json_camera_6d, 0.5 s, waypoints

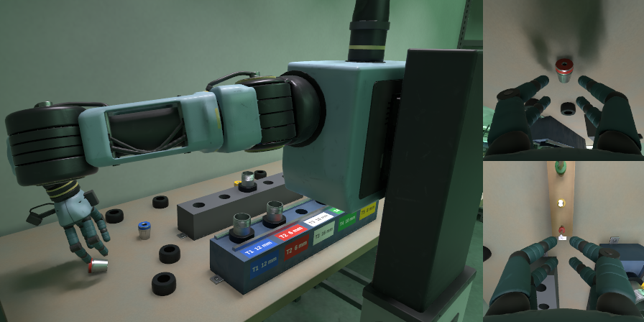R 294 5 1229, -2 95 31, 66 24 -71, 17, tips 18 -17 131, 19 17 131, -19 16 131, -19 -17 131. L -320 188 786, 31 88 37, -26 -29 92, 42, tips 19 29 131, 19 -29 131, -19 -29 131, -19 29 131. Base. Camera 490, 2 -95 -31
{"right": {"position": [0.294, 0.005, 1.229], "rotation": [0.749, -0.186, 0.636, 0.662, 0.244, -0.709], "gripper": 0.017, "thumb": [0.018, -0.017, 0.131], "index": [0.019, 0.017, 0.131], "middle": [-0.019, 0.016, 0.131], "ring": [-0.019, -0.017, 0.131]}, "left": {"position": [-0.320, 0.188, 0.786], "rotation": [-0.916, 0.377, -0.139, -0.260, -0.292, 0.920], "gripper": 0.042, "thumb": [0.019, 0.029, 0.131], "index": [0.019, -0.029, 0.131], "middle": [-0.019, -0.029, 0.131], "ring": [-0.019, 0.029, 0.131]}, "base": [0.000, 0.000, 0.000]}

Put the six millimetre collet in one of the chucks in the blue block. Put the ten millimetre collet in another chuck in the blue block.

{"right": {"position": [0.294, 0.005, 1.229], "rotation": [0.749, -0.186, 0.636, 0.662, 0.244, -0.709], "gripper": 0.017, "thumb": [0.018, -0.017, 0.132], "index": [0.019, 0.016, 0.131], "middle": [-0.019, 0.017, 0.132], "ring": [-0.019, -0.016, 0.131]}, "left": {"position": [-0.326, 0.187, 0.786], "rotation": [-0.724, 0.689, 0.013, -0.265, -0.295, 0.918], "gripper": 0.041, "thumb": [0.019, 0.029, 0.131], "index": [0.019, -0.029, 0.131], "middle": [-0.019, -0.029, 0.131], "ring": [-0.019, 0.029, 0.131]}, "base": [0.000, 0.000, 0.000]}
